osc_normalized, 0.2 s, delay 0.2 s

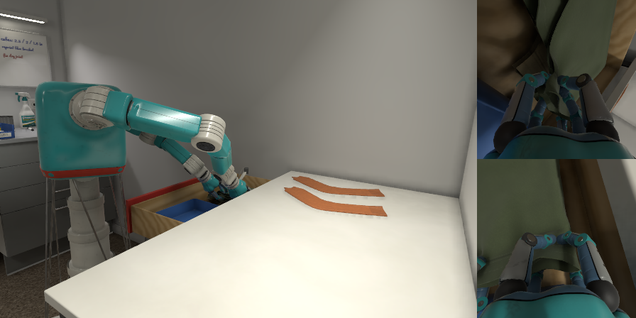R 609 -189 726, 65 17 -74, -33 -82 -48, 7, tips 0 -10 121, 10 0 121, 0 10 120, -11 0 121. L 551 -81 726, 67 1 -74, 51 73 47, 6, tips 0 10 121, 11 0 121, 0 -10 120, -10 0 120. Base. Camera -61 -1221 1177, 51 84 -21, 86 -51 2

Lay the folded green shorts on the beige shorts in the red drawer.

[-0.001, -0.004, 0.002, -0.004, 0.014, -0.001, 0.57, 0.000, -0.016, 0.004, 0.021, 0.000, 0.000, 0.000, 0.025, 0.001, -0.025, 0.000, -0.001, 0.000, 0.000, 0.000, 0.000, 0.000, 0.000, 0.57, 0.000, 0.016, 0.006, 0.020, 0.000, 0.003, 0.000, -0.021, 0.007, -0.020, 0.000, 0.007, 0.000, 0.000, 0.000]
